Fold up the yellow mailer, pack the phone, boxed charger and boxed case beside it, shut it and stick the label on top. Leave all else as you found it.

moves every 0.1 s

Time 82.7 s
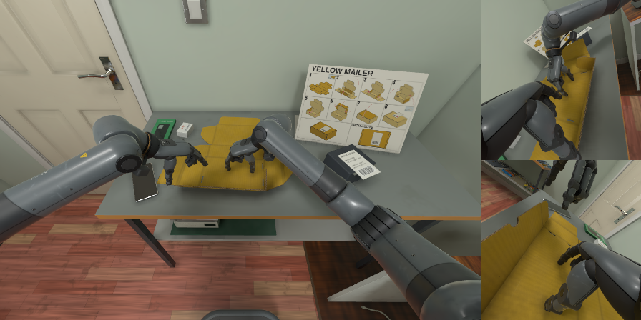C546 R507634367501600500403501524046t517503624i527588625m506544573r487540564e579598292 L464610345506600503424507436076t517513622i529395623m506445601r486445607e384574263 E500547

hold
hold
Lr500500494
Rr500500501 Lm500500499r500500498
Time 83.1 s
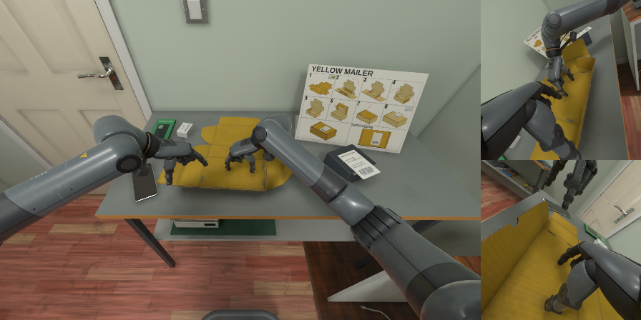C546 R507634367501600500403501524046t517503624i527588625m506544573r487540564e579598292 L464610345506600503424507436071t517513622i529395623m506456576r487460567e384574263 E500547

R504520500
L502504503t500491502i499508502
L506514500502500498500t500485502i499514502
R504521500t500496500i501505500m500500501 L510525498504500497500t500483498i498516499
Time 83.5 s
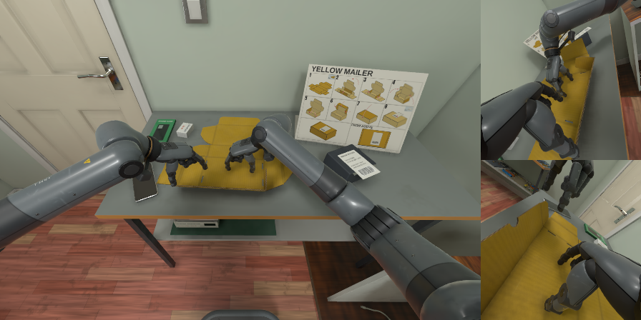C546 R507634367501600500403501524046t517503624i527588625m506544573r487540565e579598292 L466614344508600505424510436055t517502624i528405625m506456575r487460567e384575262 E500547

L508532499503500498500t500487494i499512495
L504533503501501499500t500489488i499510489
Rt500496499 L502526509500507499500t500489486i499511486
L502516514500513500500t500490490i499510489
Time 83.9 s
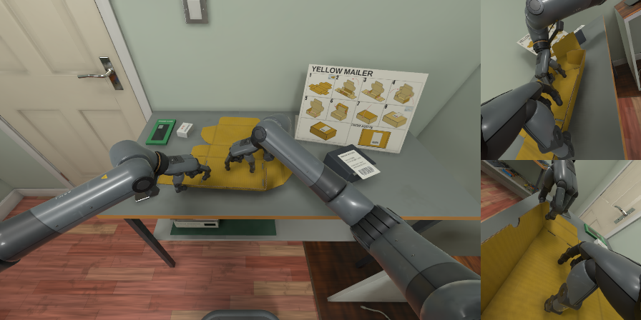C546 R507634368501600500403501524048t517503624i528590626m506544574r487540565e579598293 L467625345510599507420512442031t517486611i527422612m506456575r487460567e386581260 E500547

L502504516500517500500t500497501i500503501m500500499r500500499
L502497516499518500500t500493504i499506504m500500497r500500497
L501496517499518500500t500499500i500501500m500501500r500501500
L502497518500517500500t500497495i500502495m500500501r500500501
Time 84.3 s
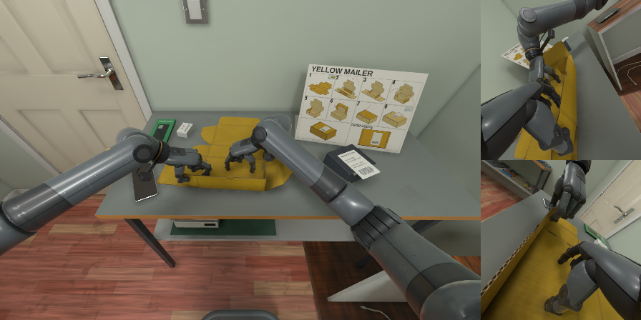C546 R507634368501600500403501524048t517502624i528590626m506544574r487540565e579598292 L468624351512599504407512465024t518482612i526427612m506456574r487460566e389580269 E500547

L507499521500514500500t499499493
L512501524499510501500t499498495
L518503522499507501500t499498496
L522505518500505500500
